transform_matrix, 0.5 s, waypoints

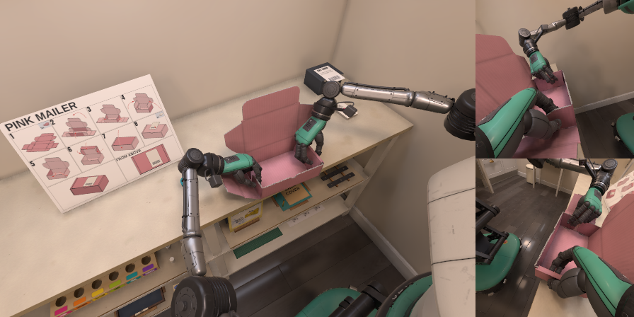R 517 -206 47, -36 -10 -93, 20 96 -18, 11, tips 15 38 124, 23 63 123, 6 66 122, -10 43 53, -22 41 51. L 557 2 42, -36 -28 -89, -2 95 -30, 0, tips 15 -40 123, 23 -52 125, 6 -53 125, -10 -43 56, -22 -42 51. Base. Camera 226 261 678, 54 -33 -77, -57 -82 -5
right matrix: -0.912 0.205 -0.357 0.517 0.255 0.962 -0.099 -0.206 0.323 -0.181 -0.929 0.047; gripper: 0.011; thumb: 0.015 0.038 0.124; index: 0.023 0.063 0.123; middle: 0.006 0.066 0.122; ring: -0.010 0.043 0.053; little: -0.022 0.041 0.051
left matrix: -0.934 -0.021 -0.357 0.557 0.087 0.955 -0.285 0.002 0.347 -0.297 -0.890 0.042; gripper: 0.000; thumb: 0.015 -0.040 0.123; index: 0.023 -0.052 0.125; middle: 0.006 -0.053 0.125; ring: -0.010 -0.043 0.056; little: -0.022 -0.042 0.051
base: 0.000 0.000 0.000

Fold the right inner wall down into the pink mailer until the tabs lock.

right matrix: -0.958 0.213 -0.194 0.516 0.242 0.960 -0.138 -0.208 0.157 -0.179 -0.971 0.040; gripper: 0.000; thumb: 0.019 0.066 0.111; index: 0.022 0.059 0.122; middle: 0.006 0.063 0.122; ring: -0.010 0.043 0.056; little: -0.022 0.042 0.052
left matrix: -0.931 -0.023 -0.365 0.559 0.088 0.955 -0.285 0.001 0.355 -0.297 -0.886 0.039; thumb: 0.019 -0.061 0.114; index: 0.020 -0.038 0.119; middle: 0.005 -0.037 0.115; little: -0.021 -0.042 0.051
